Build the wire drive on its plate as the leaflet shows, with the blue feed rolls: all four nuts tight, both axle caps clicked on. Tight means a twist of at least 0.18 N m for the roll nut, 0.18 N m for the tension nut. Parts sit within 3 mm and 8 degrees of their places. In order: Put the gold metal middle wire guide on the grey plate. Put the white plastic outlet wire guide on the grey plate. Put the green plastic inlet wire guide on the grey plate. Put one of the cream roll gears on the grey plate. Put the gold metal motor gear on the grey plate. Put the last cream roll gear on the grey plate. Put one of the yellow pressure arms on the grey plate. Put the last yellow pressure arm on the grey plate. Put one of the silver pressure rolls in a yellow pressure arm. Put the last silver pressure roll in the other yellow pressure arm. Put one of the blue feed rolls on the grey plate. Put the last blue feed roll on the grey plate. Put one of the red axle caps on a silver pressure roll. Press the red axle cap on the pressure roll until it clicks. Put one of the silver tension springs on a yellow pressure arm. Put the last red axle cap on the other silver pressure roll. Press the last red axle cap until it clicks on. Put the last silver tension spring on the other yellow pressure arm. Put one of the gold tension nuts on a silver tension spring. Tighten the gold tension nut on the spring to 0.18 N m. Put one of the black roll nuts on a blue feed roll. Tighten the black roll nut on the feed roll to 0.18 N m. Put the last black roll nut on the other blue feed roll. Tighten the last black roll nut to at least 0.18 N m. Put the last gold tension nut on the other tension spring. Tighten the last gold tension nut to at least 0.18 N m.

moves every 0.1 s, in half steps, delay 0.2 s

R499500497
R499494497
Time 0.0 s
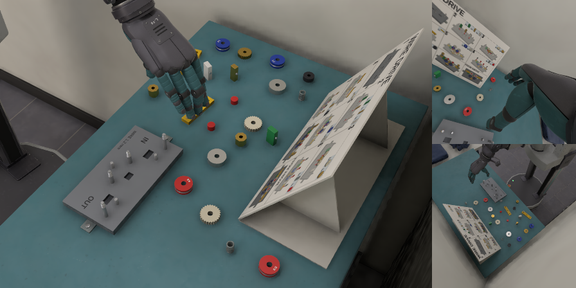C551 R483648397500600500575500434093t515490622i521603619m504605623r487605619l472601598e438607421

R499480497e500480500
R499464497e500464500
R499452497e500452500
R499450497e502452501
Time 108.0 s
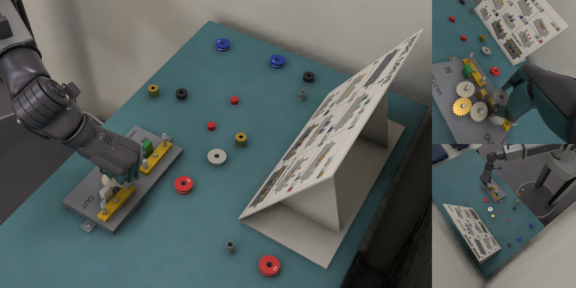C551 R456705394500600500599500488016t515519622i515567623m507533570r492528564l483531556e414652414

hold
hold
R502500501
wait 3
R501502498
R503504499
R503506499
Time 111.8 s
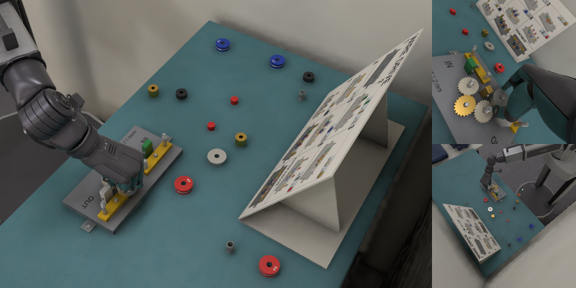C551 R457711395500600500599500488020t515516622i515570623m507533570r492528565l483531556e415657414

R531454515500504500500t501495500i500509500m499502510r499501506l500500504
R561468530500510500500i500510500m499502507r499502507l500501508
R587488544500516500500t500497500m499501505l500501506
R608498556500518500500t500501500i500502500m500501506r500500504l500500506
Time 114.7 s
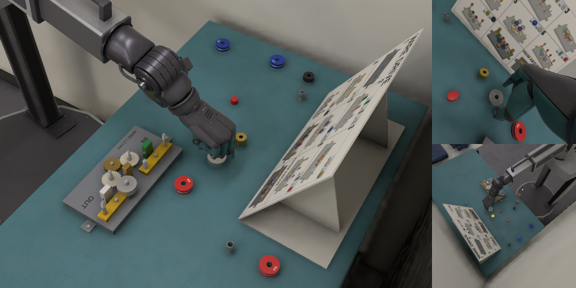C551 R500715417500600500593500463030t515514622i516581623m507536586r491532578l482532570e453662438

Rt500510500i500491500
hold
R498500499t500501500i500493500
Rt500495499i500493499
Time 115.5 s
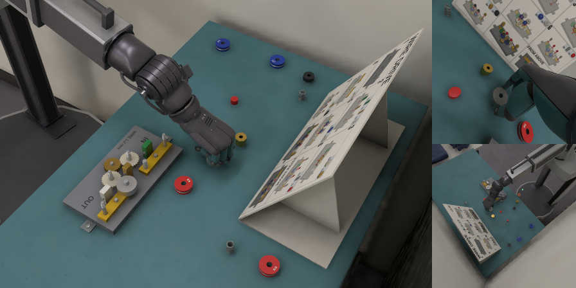C551 R500719417500600500593500463019t515518622i515569623m507536586r491531577l482532569e453664438

R499498497t502520495i502484497m500498496r500499496l502500496
R495490497500502500500i503482497m500498496r500499496l501499496
R485478494500506500500m500499496r500499496l501499496
R464450487500514500500t501512497i502488498m500499496r500499496l500499496
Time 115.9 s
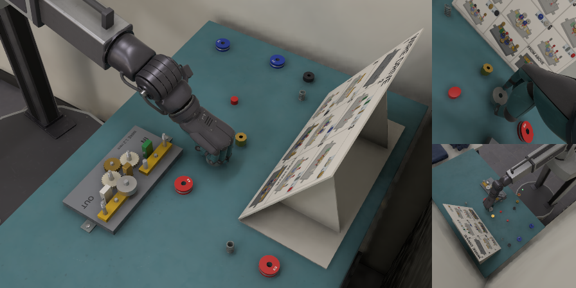C551 R500718417500600500593500462016t515521621i515569623m507533580r492530572l484531563e453664438

R440428480500524500500t500506500i500496499m500499496r500499496
R412430473500536500500t498494504i498512502m500503509r499502508l499501508
R414452473500536500500m500503509
R451478484m500503509
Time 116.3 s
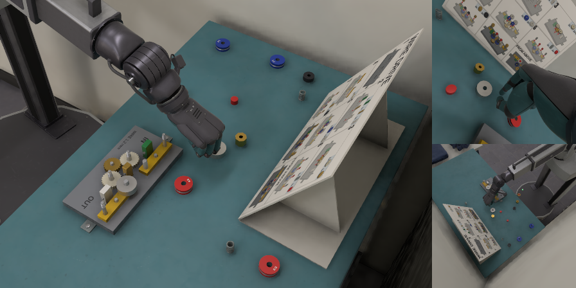C551 R491707414501600500587499451000t516535619i517555621m507532576r492529569l483530559e443653440

Rm499502504
Rl500502503
R501500498500500500500t500497500i499502500l500501502
R505494503t500494500i499505500l500501502
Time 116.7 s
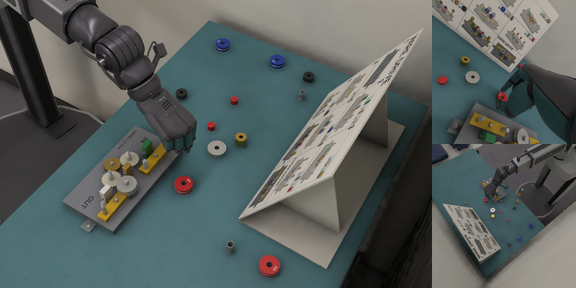C551 R482703412501600500580499440006t515530622i515566623m506536587r491531578l482531568e438651441

R514488508t500491500i499509500
R538490522t500489500i500511500
R565498536t500489500i500512500
R573520541502500501500
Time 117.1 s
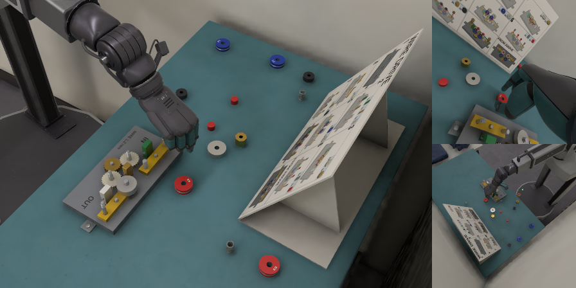C551 R485701414501600500580499440018t515522622i515573623m506537587r491532579l482532570e441649443

R567542540
R548546529
R528534516500500500500
R510518506
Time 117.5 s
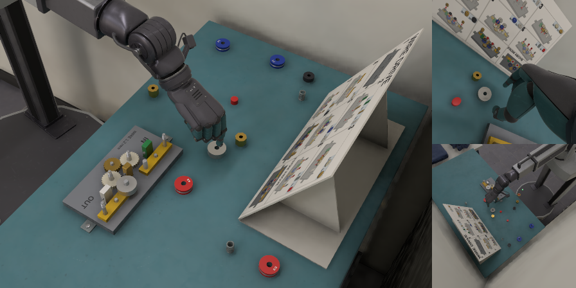C551 R498707422500600500580500440029t515514622i515581623m506536587r491532579l482532570e454655449

R502508501
hold
hold
R500510500
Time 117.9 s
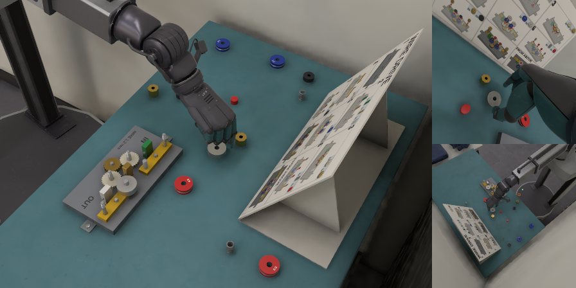C551 R500710423500600500580500440030t515514622i515581623m506536587r491532579l482532570e455657449

R500522500
R500534500
R500538500i500496500
R500530500t500504500i500492500
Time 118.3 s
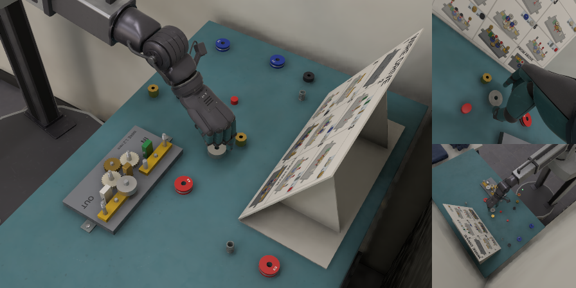C551 R501714423500600500580500440030t515514622i515581623m506536587r491532579l482532570e455660450

R499516497t500507500i500489500
Rt500510500i500488500
Rt500508500i500491500
Rt500502500i500505500
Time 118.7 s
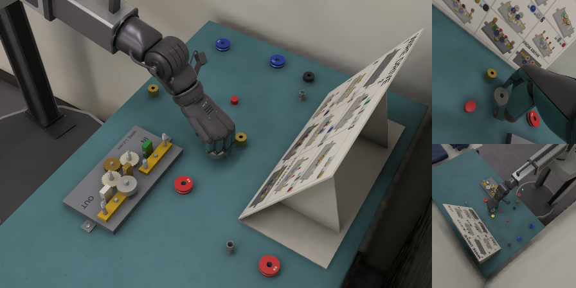C551 R500718423500600500580500440019t515520622i515572623m506536587r491532579l482532570e455664450

Rt501500499i501495499m500500499r501499498
Rt501507498i502488498m501498496r501499496l501500497
Rt501513496i502481496l501499496
Rt501515496i502485497m501498496r500499496
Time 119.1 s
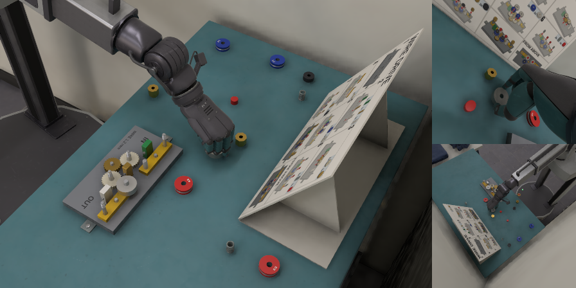C551 R500718423500600500580500440018t515520622i516569623m506536586r492531578l482532569e455664450

Rt502518496i502483497m500498496r500499496l501499496
Rm500498496r500499496l501499496
R496490495m500498496r500499496
R486476492500502500500i502483496m500499496r500499496l501500496
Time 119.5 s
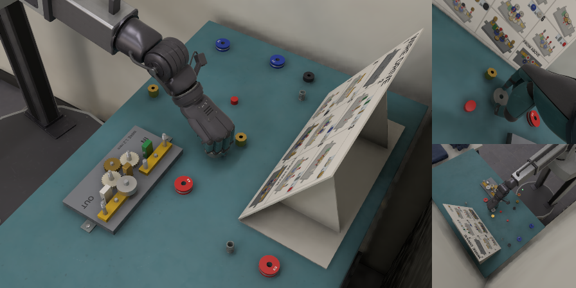C551 R500718423500600500580500440015t515521622i516568623m507533581r492530573l483531564e455664450

R462446481500508500500m500499496r500499496
R439422470500514500500m500499496r500499496l501500497
R415420459500518500500m500499496r500499496l500500498
R401434451500520500500
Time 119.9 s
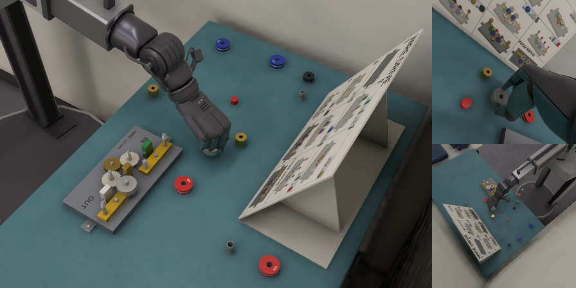C551 R493708420500600500577500436014t515521622i515568623m507532576r492529569l484530559e449655448

R396460449500522500500m500500497r500500496l500501499
R400488453501520503500
R420510462499516502500
R443524470500512500500t501517495m500501498r500500497
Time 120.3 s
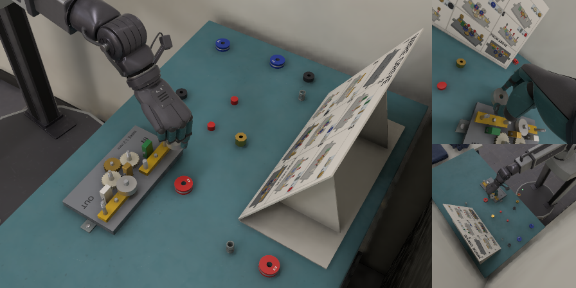C551 R475699412501600500568500426014t515521622i515568623m507532573r492528566l484531557e432648445

R469524482500508500500
R486520492
hold
R499504497499500502500
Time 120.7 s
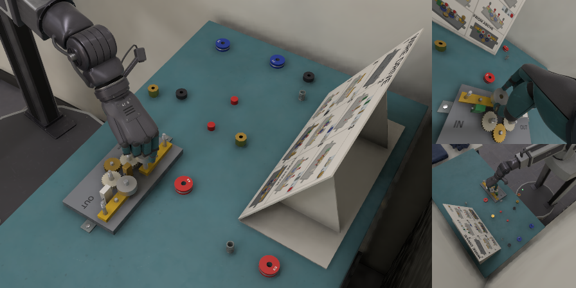C551 R464704407501600500562500421014t515521622i515568623m507532571r492528565l483531557e426651443

hold
hold
hold
hold
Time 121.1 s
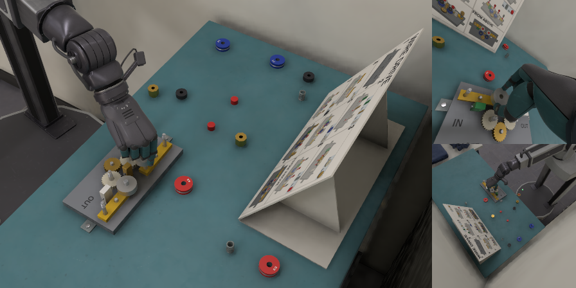C551 R464705407500600500562500421014t515521621i515568623m507533571r492528564l483531557e426652443

hold
R501502498
R501506498
R501508498
R501510498
R499510497
R499510497
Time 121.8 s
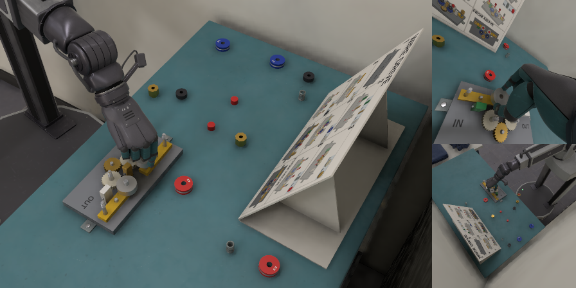C551 R464707407500600500562500421014t515521621i515568623m507533571r492528564l483531557e426653443

R501510498
R501510498
R498510499
R498510499
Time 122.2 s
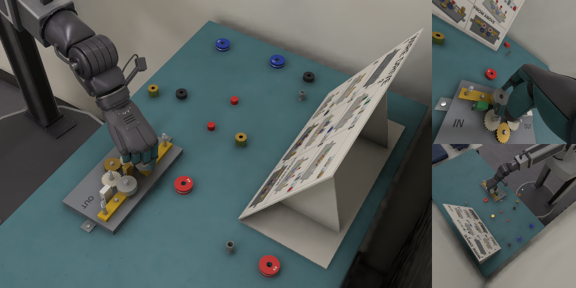C551 R464709407500600500562500421014t515521621i515568623m507533571r492528564l483531557e426655443

R499510497
R501512498
R501512498
R500510500
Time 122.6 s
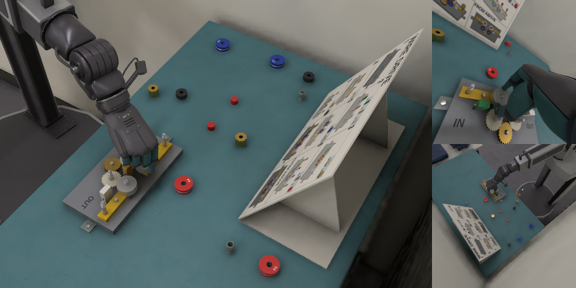C551 R464711407500600500562500421014t515521621i515568623m507533571r492528564l483531557e426657443

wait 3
Rt501513497i502487497m500500499
R501498498t500504499i500496499r500500499l500500501
Rt500499500i500501500m500500501r500499500l500500499
Rm500500501r499500500l501500500
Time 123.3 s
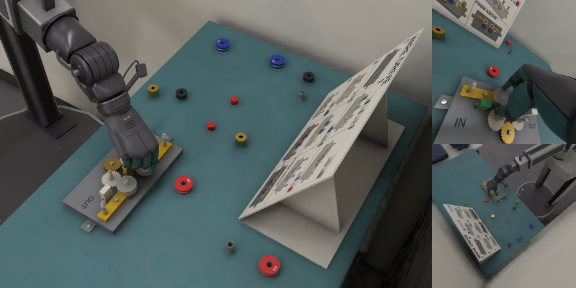C551 R464712407500600500562500421015t515521621i515569623m507533571r492528564l483531557e426658443

R499498497t500499500r500501500l501500500
R499496497i500501500r500501500l500500501
R500488500t500497500i500503500
R503476502500498500500t500498500m500500501l500500501
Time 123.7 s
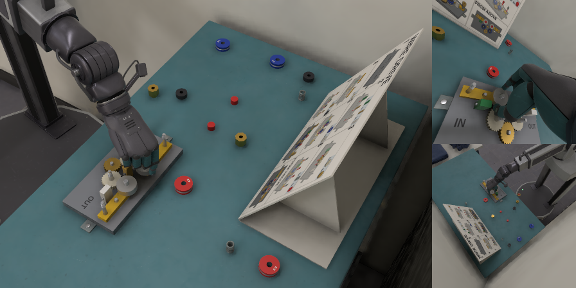C551 R464711406500600500562500421018t515519621i515571623m507533571r492529565l483531556e426657443

R512456511500494500500t500495500i500507500m500501503r500500503l500500504
R523442524502490501500i500506500m500502506r500499505l500500505
R541452546500482500500t500498500i500505500m500502507r499502509l500500506
R559476567500476500500i500503500m499502509r499502507l499501508
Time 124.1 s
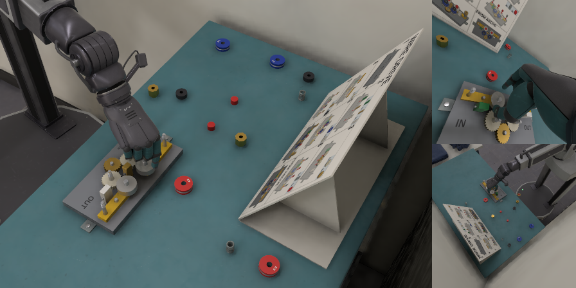C551 R466703409500600500565500424025t515515621i515577623m507533574r492528568l483531559e427650445

R575492588500468500500m499502507r499501504l499501505
R585498598503464499500m499501504r500501504l499501506
R588500600503462499500m500501503r500501503l500500504
R587500599501462498500l500501504
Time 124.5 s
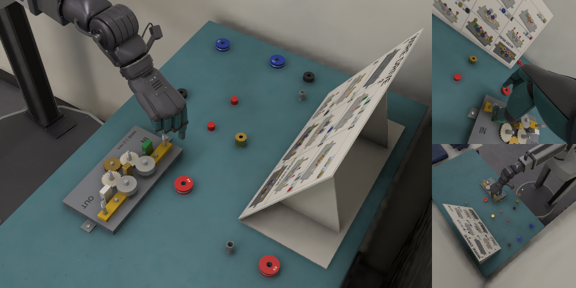C551 R481700427500600500579500439028t515515622i515580623m506536583r491530575l482532567e437648455

R585500598501462498500m500501502
R585502598503462499500m500500502
R588502600503462499500m500500502
R589500603501462498500
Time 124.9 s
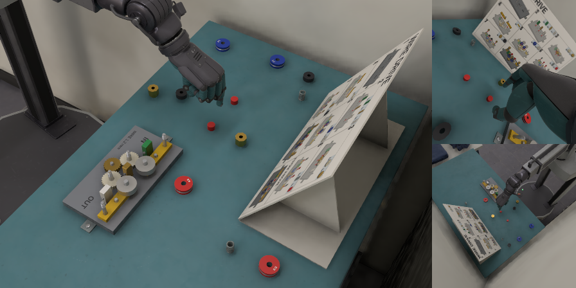C551 R499700448499600500593501463028t515515622i515580623m506536585r492531578l482533570e450648466

R587500602501462498500m500500501
R586500601503462499500
R587502599503462499500
R587502599504462497500
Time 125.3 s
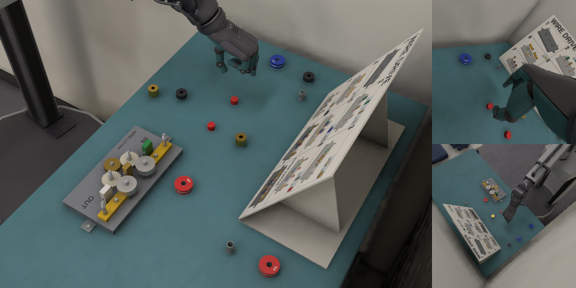C551 R517700470499600499599501490028t515515622i515580623m506536586r492531578l482533570e466648477

R578508590504466497500
R567516577503470499500
R552536559501478498500
R537552541501484498500
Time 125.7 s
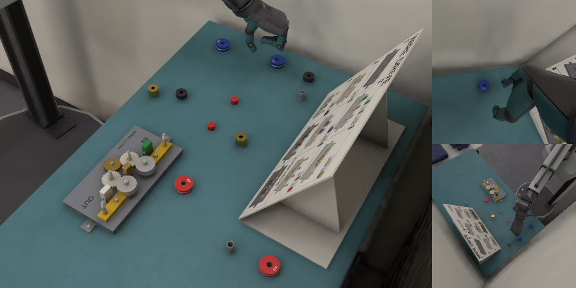C551 R535702490499600500599501517028t515515622i515580623m506536587r492531578l482533570e483649486

R520546522501490498500
R509528508
hold
R501502498
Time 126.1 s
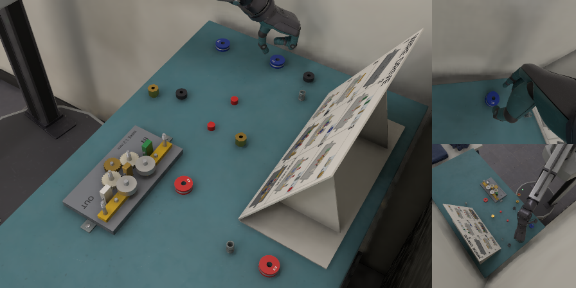C551 R539710495500600500597500523028t515515622i515580623m506536587r492531578l482533570e489657489

hold
hold
R498510499
R497522501
R497532501
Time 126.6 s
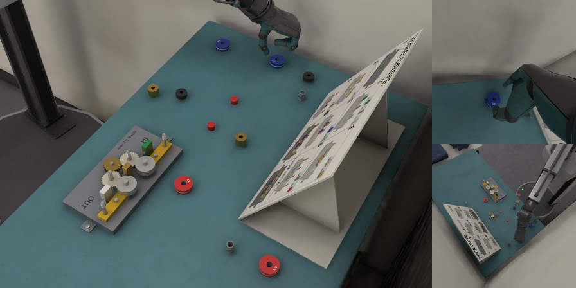C551 R539711495500600500597500522028t515515622i515580623m506536587r492531578l482533570e489658490

R498536499i499497500
R499528497t500503500i499494500
R499518497t500507500i500491500
Rt500510501i500489500
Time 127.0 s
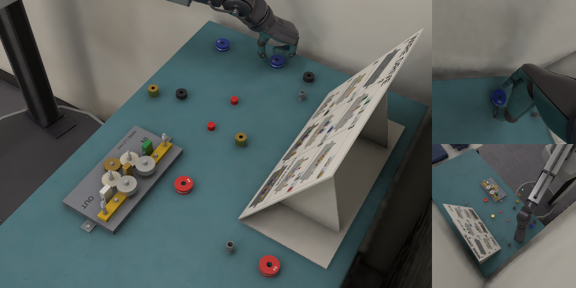C551 R539717496500600500597500523027t515515622i515578623m506536587r492531578l482533570e489663490

Rt500509500i501489499
Rt500506500i500501500
Rt501500499i501494499
Rt501507497i502486498m500499497r500499497l501499498
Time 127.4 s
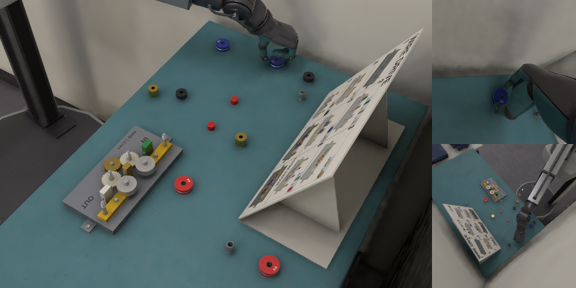C551 R539718495500600500597500523016t515522622i515572623m506536587r492531578l482533570e488664490

Rt502512496i503478496m500498496r500499496l502499496
Rt501517495m500498496r500499496
Rt501519495i502482496m500498496r500499496l502500496
R499496497m500498496r500499496l501499496
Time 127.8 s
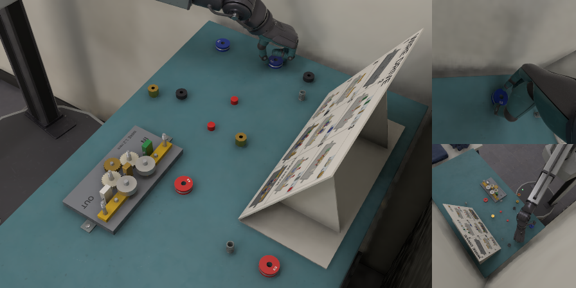C551 R539718495500600500597500523015t515520622i516566623m506534583r492530575l483532567e488664490

R497488494500498500500t502519495m500499496r500499496
R487474486m500499496r500499496l501499496
R469444469502492501500m500499496r500499496l501500496
R449420448502488501500m500499496r500499496
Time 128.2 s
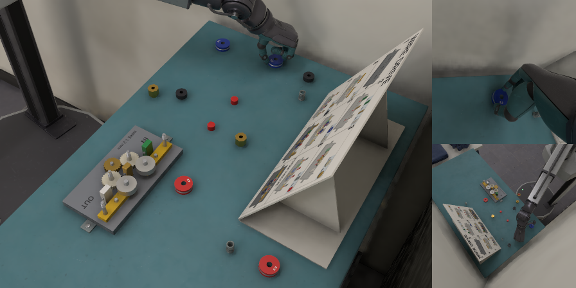C551 R538716494500600500597500523014t515521621i515567623m506533579r492529571l483531562e487662489

R426416424500482500500m500499496r500499496l500500497
R408430407500478500500m500499496r500500496
R401458399500476500500
R401484399501476503500m500500497r500500497l500501499
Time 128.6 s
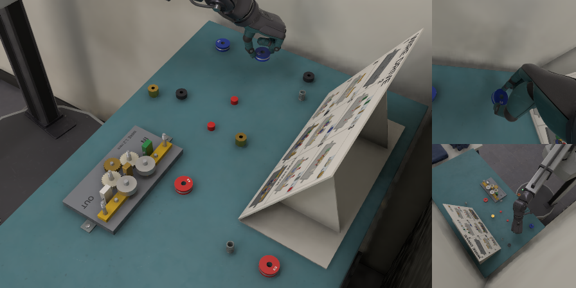C551 R524700481500600500594500535013t515521621i515567623m507532574r492528567l483530558e475649475

R399498398501476503500
R397498397501476503500
R397500397499476502500m500501498r500501498
R399500398499476502500
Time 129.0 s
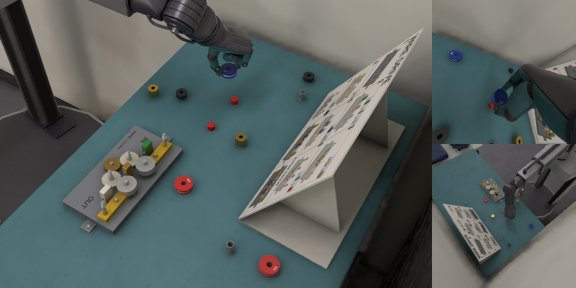C551 R500698457500600500585500552014t515521621i515567623m507532571r492528565l483531556e458647454

R397500397501476503500
R396500396501474503500
R397500397499474502500
R401500399499476502500
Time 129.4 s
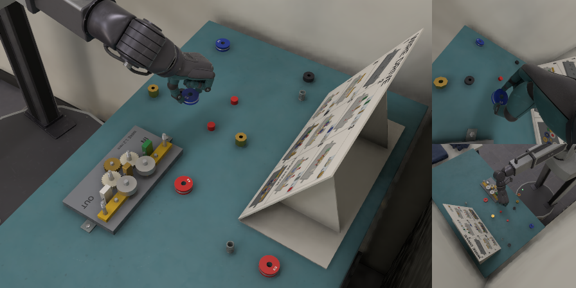C551 R478698436501600500574500567014t515521621i515567623m507533570r492529564l483531556e443647434

R406500406501478503500
R415502414501480503500
R432512432499484502500
R452524450499488502500
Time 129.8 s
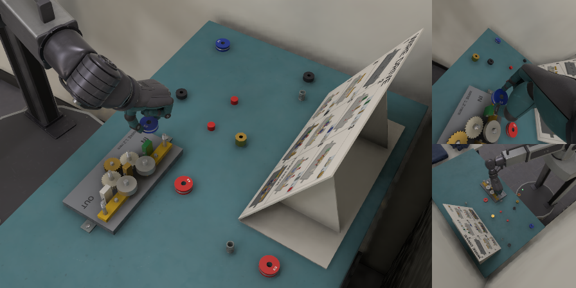C551 R460698418501600500564499577014t515521621i515567623m507533570r492529564l483531556e430647415

R473528471
R487524486501496503500
R496512495
R499504497
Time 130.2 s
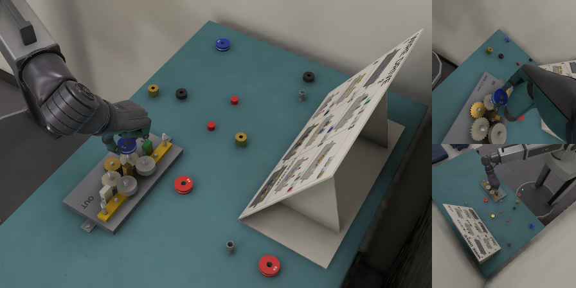C551 R454704413500600501560499580014t515521621i515567623m507533570r492529564l483531556e426651408

hold
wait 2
R502502501
R503504502
R502506501
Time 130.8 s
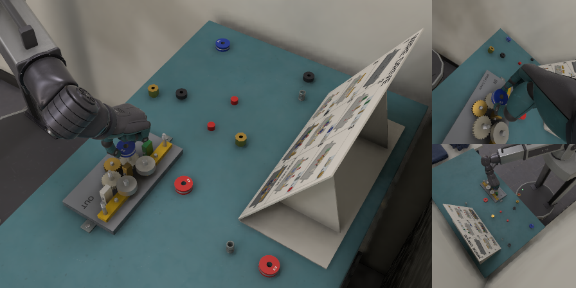C551 R455704413500600500560500580014t515521621i515567623m507533570r492529564l483531556e427652408

R500508500
R500510500
R501510498
R501510498
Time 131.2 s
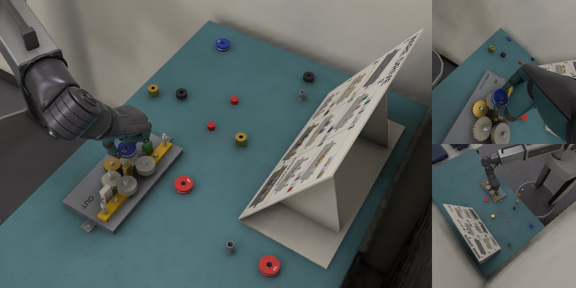C551 R455706413500600500560500580014t515521621i515567623m507533570r492529564l483531556e427654409

R501510498
R500510500
R500510500
R501510498
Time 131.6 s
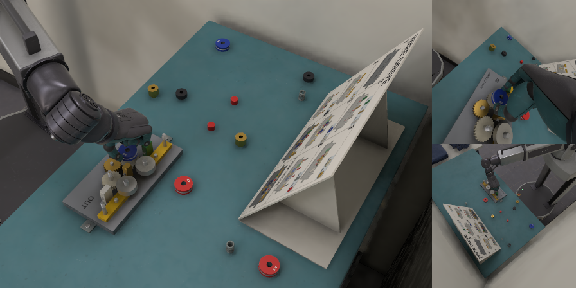C551 R455708413500600500560500580014t515521621i515567623m507533570r492529564l483531556e427655408

R501510498
R500510500
R500510500
R498510499
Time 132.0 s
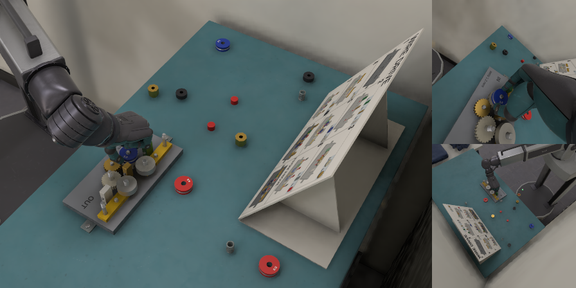C551 R455711413500600500560500580014t515521621i515567623m507533570r492529564l483531556e427657409

R499510497
R501506498
R501502498
R501500498t501518496i503481496
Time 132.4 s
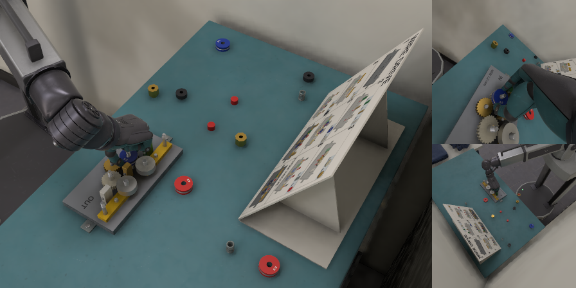C551 R455712413500600500560500580014t515521621i515567623m507533570r492529564l483531556e427659408

hold
hold
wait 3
R498500499498500499500t500511498i501490498
Rt500502500i500498500r500500499
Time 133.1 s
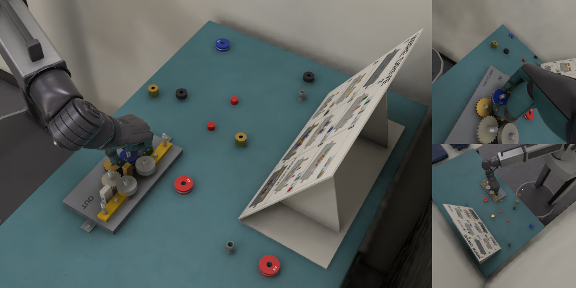C551 R455712413500600500560500580014t515520622i516566623m507533570r492529564l483531556e427659408

R501498498t500499500i500501500r500500501
Rr499500500
Rt500499500i500501500r500500499
R498496499r500500499
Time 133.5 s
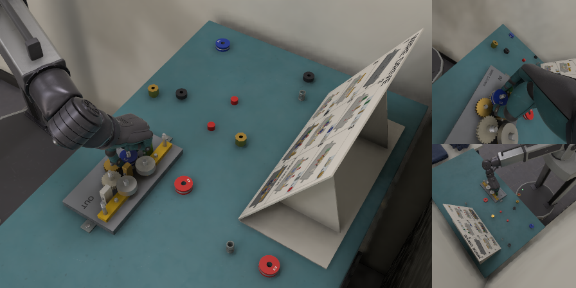C551 R455712413500600500560500580017t515518622i515568623m507533570r492529564l483531557e427659409

R500486500t500496500i500504500m500500501r500500501
R502474501t500499500m500500503r500500503l500500502
R508460514t500496500i500507500m500500505
R518452533t501495500i500510500m500501505r499501506l500500505
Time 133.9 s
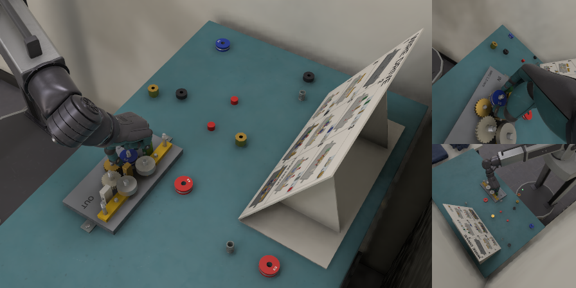C551 R455709414500600499560500580021t515516622i515571623m507533571r492529565l483531557e427656409

R532466562m500500507r499501506l500500509
R545486587t500498500m500500507r499500506l500500506
R556498609t500501500m500501507r500500505l500501507
R562500622t500503500m500501505r500501503l500501506
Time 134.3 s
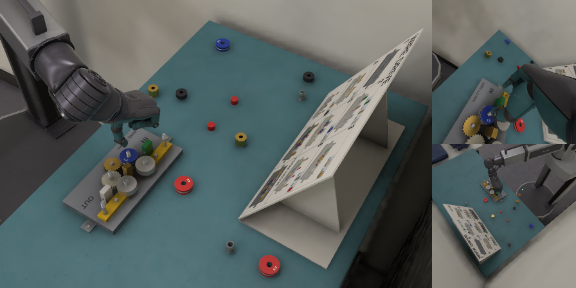C551 R463702429500600499560501580030t515512622i515580623m507533580r491529573l482531565e431650420

R565500626t500503500r500501502l500500504
R563498625m500501503r500501502l500501502
R563500625r500501501l500501502
R564500627m500501502
